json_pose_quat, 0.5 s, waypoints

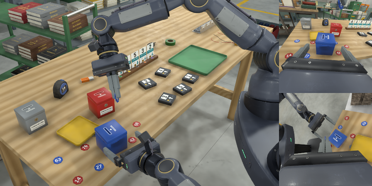R 584 -34 200, -25 63 -73, 94 -2 -34, 0. L 554 54 77, 65 -72 -26, -74 -67 0, 110. Camera 454 663 700, 6 -82 -57, -100 -8 0
{"right": {"position": [0.584, -0.034, 0.200], "rotation": [0.345, -0.706, -0.608, -0.118], "gripper": 0.000}, "left": {"position": [0.554, 0.054, 0.077], "rotation": [0.248, 0.724, -0.323, 0.557], "gripper": 0.110}}

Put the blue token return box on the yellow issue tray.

{"right": {"rotation": [0.346, -0.706, -0.607, -0.119]}, "left": {"position": [0.600, 0.002, 0.049]}}
